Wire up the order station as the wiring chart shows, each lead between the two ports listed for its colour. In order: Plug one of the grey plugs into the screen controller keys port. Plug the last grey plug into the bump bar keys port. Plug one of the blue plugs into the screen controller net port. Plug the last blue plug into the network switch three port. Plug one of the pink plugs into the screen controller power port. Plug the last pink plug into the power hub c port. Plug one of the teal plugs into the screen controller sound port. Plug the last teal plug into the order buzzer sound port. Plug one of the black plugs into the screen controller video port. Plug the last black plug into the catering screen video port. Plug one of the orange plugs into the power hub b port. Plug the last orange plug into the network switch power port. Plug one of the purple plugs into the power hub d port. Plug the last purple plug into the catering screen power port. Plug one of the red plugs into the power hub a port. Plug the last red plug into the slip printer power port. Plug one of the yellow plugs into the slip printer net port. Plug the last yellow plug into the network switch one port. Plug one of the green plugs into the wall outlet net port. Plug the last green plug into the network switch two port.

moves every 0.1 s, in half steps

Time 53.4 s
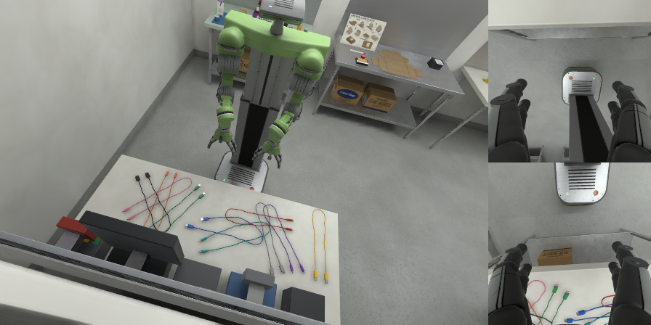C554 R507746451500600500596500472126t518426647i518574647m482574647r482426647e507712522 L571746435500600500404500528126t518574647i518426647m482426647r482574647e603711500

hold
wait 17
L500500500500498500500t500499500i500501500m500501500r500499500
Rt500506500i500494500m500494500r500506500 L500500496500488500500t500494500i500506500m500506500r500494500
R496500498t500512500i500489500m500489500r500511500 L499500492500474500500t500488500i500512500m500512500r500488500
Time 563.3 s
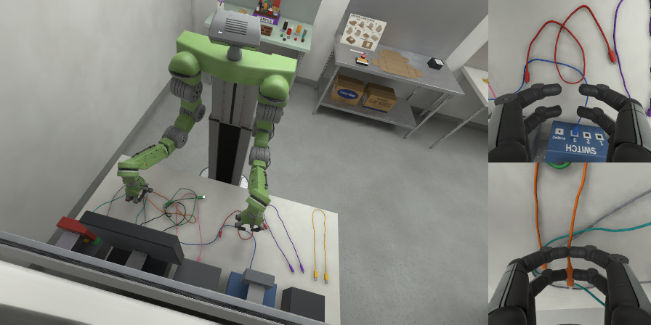C554 R408767381491600502475500403000t519492630i518506631m482511629r482489629e447725446 L543751341499600494600500494023t519520631i518481630m482481631r482519630e552715416

R534448498502454520500
R549428497501434528500
R557418498498424534500
R557412498496422536500 L502498502500500500500
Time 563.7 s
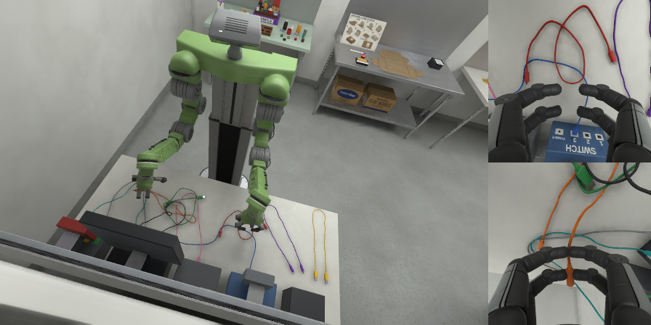C554 R418752379471595492523499403000t519492630i518506631m482510629r482489629e454721452 L543751341499600495600500494023t519520631i518481630m482481631r482519630e552715416

R555408496490434535500e529502544
R553402494486450535500e523508533
R551398490484472536500
R550392487482490536500
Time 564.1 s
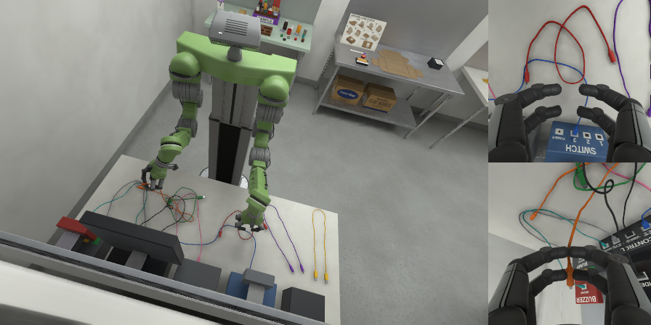C554 R428731377452583471552500415000t519492631i518506631m482510629r482489629e460721460 L543751341499600495600500494023t519520631i518481630m482481631r482519630e552715416

R548390485478500536500
R548390487478500534500
R546390487478500534500
R546390487478500536500
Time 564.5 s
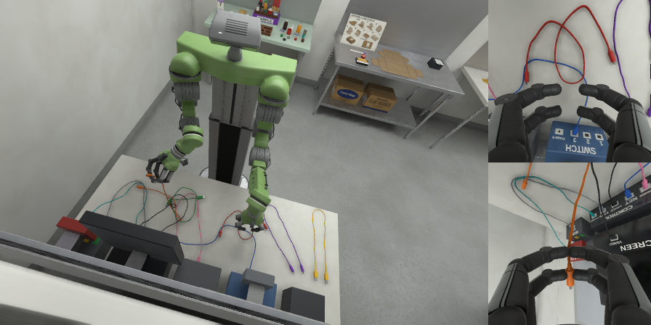C554 R438707373434563459552500415000t519492631i518506631m482510629r482489629e464716458 L543751341499600495600500494023t519520631i518481630m482481631r482519630e552715416

R546390485478500536500
R544392487480500536500
R535390490480502532500
R527390491481500528500
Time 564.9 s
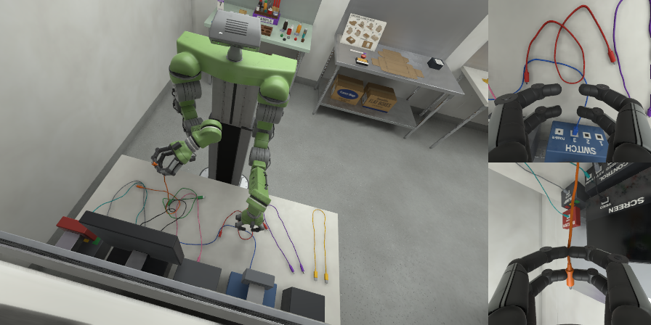C554 R446683370421538452552500414000t519492631i518506631m482511629r482489629e470712452 L543751341500600495600500494023t519520631i518481630m482481631r482519630e552715416

R517392494485500523500
R508396499490500515500
R504396500493500511500
R500398502495500511500
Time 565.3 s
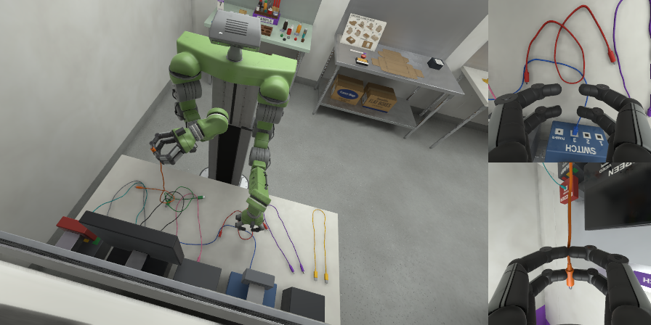C554 R448660369417526450552500414000t519492631i518505631m482511629r482489629e476705444 L543751341500600495600500494023t519520631i518481630m482481631r482519630e552715416

R498398502495498511500
R498398502493498509500
R498396504493500509500
R498396504493500511500
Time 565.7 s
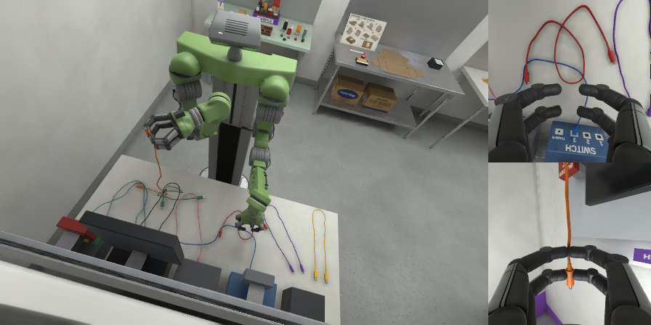C554 R447638369416519450551500414000t519492631i518505631m482511629r482489629e481694436 L543751341499600495600500494023t519520631i518481630m482481631r482519630e552715416

R500398502493498511500t500524479
R500400502493498511500
R500408504493500509500
R498416504
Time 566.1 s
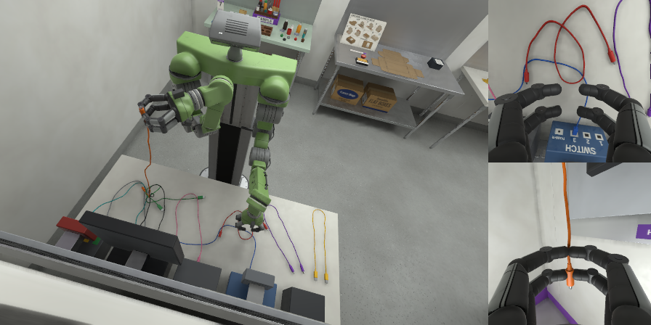C554 R447618369415511449551500414000t519492631i518506631m482511629r482490629e485682430 L543751341499600495600500494023t519520631i518481630m482481631r482519630e552715416

R498428504498498504500
R500436504
R500452504
R500464504
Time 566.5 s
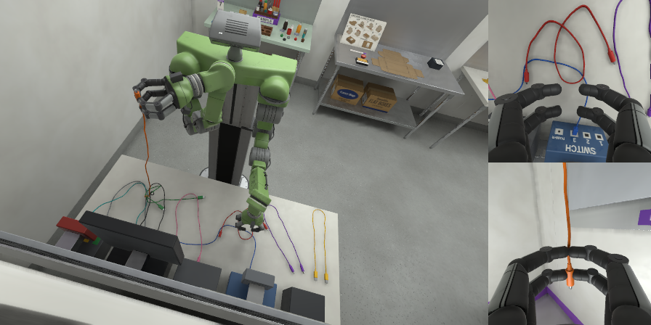C554 R447606369415510448552500415000t519492631i518506631m482511629r482490629e487671427 L543751341499600495600500494023t519520631i518481630m482481631r482519630e552715416

R500472504
R498474504
R498476504
R500474504
